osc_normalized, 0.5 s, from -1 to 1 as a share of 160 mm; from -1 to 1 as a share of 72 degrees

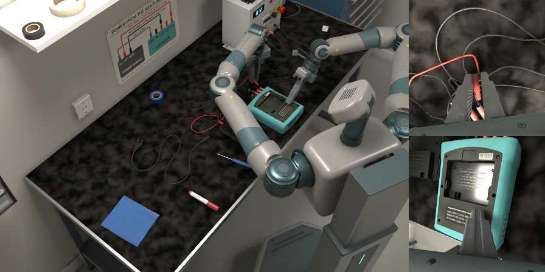R 501 -79 71, -9 52 -85, 38 -77 -51, 0. L 711 -21 49, -1 0 -100, 10 -100 0, 15. Base. Camera -600 790 1501, 59 -25 -77, -42 -91 -3

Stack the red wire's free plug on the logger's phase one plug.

[0.000, 0.000, 0.000, 0.000, 0.000, 0.000, 1.00, -0.001, 0.008, -0.009, 0.000, 0.000, 0.000, 1.00, 0.000, 0.000, 0.000]
